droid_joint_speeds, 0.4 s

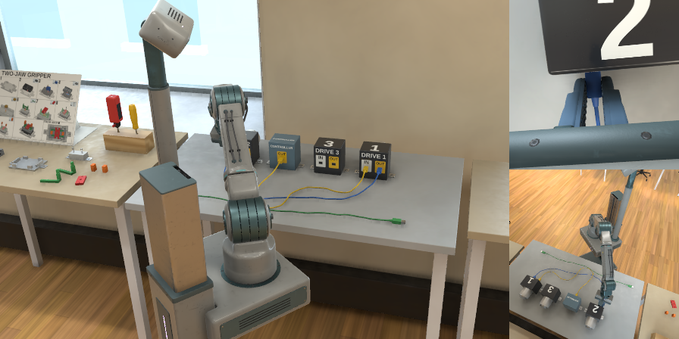R joints -66 52 0 68 -13 45 36, 372 630 905, 24 19 -95, 62 -78 0, 15. Torso joints 503. Base. Camera -623 -1200 1917, 45 76 -46, 84 -54 -5

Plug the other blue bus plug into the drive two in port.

[0.01, 0.03, 0.01, -0.06, 0.00, 0.03, -0.02, 1.00, 0.000, 0.000, 0.000, 0.000]
